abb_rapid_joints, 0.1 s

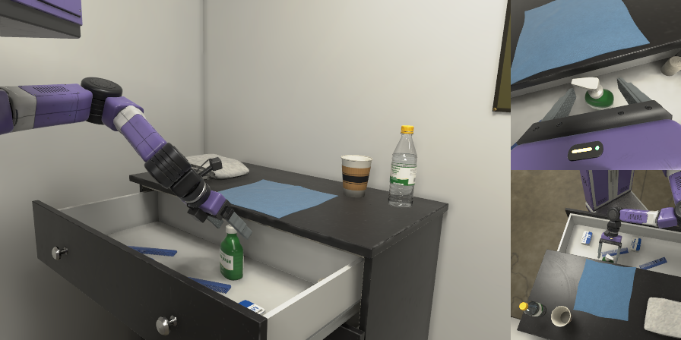R joints 22 95 110 123 -38 -82 70, 537 -522 131, 48 -52 -70, -73 -68 0, 94. Torso joints 324. Camera -454 -530 492, 98 -5 -21, -5 -100 2
MoveAbsJ [22.0,95.2,110.4,123.2,-37.8,-82.0,69.8], vmax, fine, tool0;
g_MoveTo 94.0;
Set_torso [324.1];

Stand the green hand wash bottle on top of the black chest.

MoveAbsJ [22.0,95.1,110.4,123.1,-37.8,-81.9,69.9], vmax, fine, tool0;
g_MoveTo 54.0;
